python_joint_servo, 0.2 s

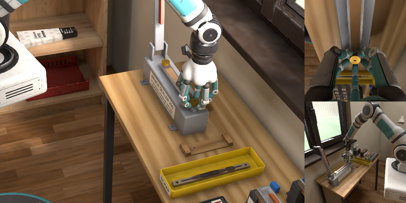R joints 27 41 96 0 42 42, 566 -252 109, 0 0 -100, 36 -93 0, 33, tips 0 -25 147, 23 -7 146, 14 19 147, -15 20 147, -24 -8 147. Torso joints 679. Base. Camera -294 -1063 1051, 50 59 -63, 80 -60 7
arm.servo_j([0.463, 0.722, 1.682, -0.003, 0.733, 0.737])
arm.gripper.move(0.033)
arm.move_thumb(0.000, -0.025, 0.147)
arm.move_index(0.023, -0.007, 0.146)
arm.move_middle(0.014, 0.019, 0.147)
arm.move_ring(-0.015, 0.020, 0.147)
arm.move_little(-0.024, -0.008, 0.147)
torso.move(0.679)
base.move(0.000, 0.000, 0.000)

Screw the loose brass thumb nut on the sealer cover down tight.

arm.servo_j([0.464, 0.721, 1.684, -0.001, 0.732, 0.272])
arm.move_thumb(0.000, -0.024, 0.147)
arm.move_ring(-0.014, 0.020, 0.147)
arm.move_little(-0.023, -0.008, 0.147)
